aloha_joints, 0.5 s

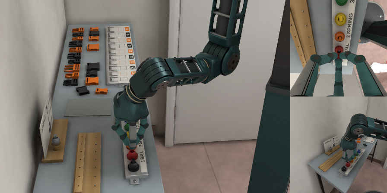R joints -70 -2 108 -36 -87 -119, 246 271 69, 0 0 -100, -100 -8 0, 6, tips 0 -12 152, 10 6 152, -9 5 151. Torso joints 769. Base. Camera -186 1033 738, 39 -77 -51, -89 -46 0
[-1.224, -0.043, 1.892, -0.625, -1.522, -2.076, 0.04, 0.000, -0.012, 0.152, 0.010, 0.006, 0.152, -0.009, 0.005, 0.151, 0.769, 0.000, 0.000, 0.000]

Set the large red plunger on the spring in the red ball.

[-1.229, -0.048, 1.856, -0.627, -1.492, -2.049, 0.00, 0.000, -0.008, 0.150, 0.005, 0.001, 0.149, -0.006, 0.002, 0.150, 0.769, 0.000, 0.000, 0.000]
